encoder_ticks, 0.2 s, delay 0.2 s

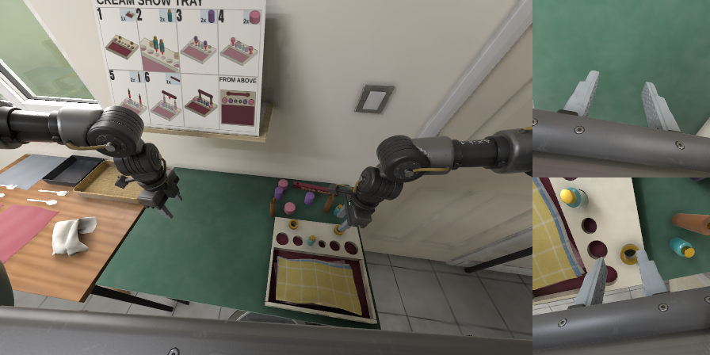R joints 98 41 -116 124 -62 -6 87, 425 -236 902, 1 13 -99, 99 -10 0, 38. L joints 108 48 -118 126 -72 1 69, 424 321 952, 0 0 -100, 99 -10 0, 55. Torso joints 755. Base. Head 3 49. Camera 128 4 1448, 66 3 -75, 5 -100 0
3161,2509,734,3463,1338,1981,3033,38,3275,2598,708,3479,1232,2064,2832,55,755,0,0,2048,2081,2601

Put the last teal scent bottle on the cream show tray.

3154,2572,743,3363,1369,2043,2882,38,3275,2597,708,3479,1232,2064,2832,55,755,0,0,2048,2081,2601
